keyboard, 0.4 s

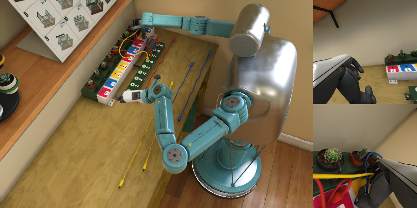R -83 1175 1369, -4 100 2, -15 -2 99, 20, tips 17 23 106, 17 72 107, 6 44 71. L -132 1059 782, -29 88 37, 96 24 17, 27, tips 16 -18 106, 16 -76 108, 6 -44 74. Base. Camera 2035, 0 81 58, 100 0 0

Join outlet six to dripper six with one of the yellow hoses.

R> a1 r22 s1 j3 z5 thumb 0 1 1 index 0 -3 0 middle 0 0 4
